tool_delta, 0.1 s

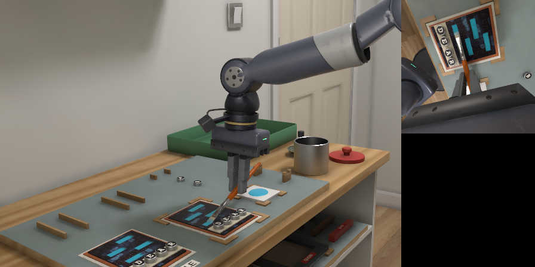R 63 349 930, -6 100 -5, -79 -2 61, 11. Camera 414, -1 25 97, 100 4 0

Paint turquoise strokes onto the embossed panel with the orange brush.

R486500500500499500490
